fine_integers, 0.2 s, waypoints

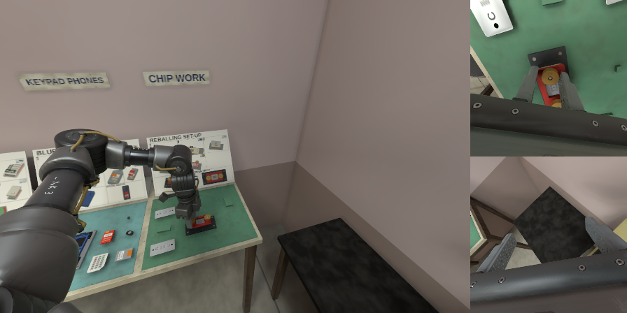R 478 -417 292, 71 25 -66, 19 -97 -16, 110. L 479 382 44, 0 0 -100, 97 25 1, 34. Base. Camera 133 37 606, 79 35 -50, 41 -91 0
47834,-41690,29217,-26685,-1683,-11599,11000,47922,38209,4442,19174,24850,67,3361,0,0,0

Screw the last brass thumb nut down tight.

47846,-41678,29243,-26685,-1684,-11597,11000,47909,38240,4467,12106,28992,11,3361,9,0,-4
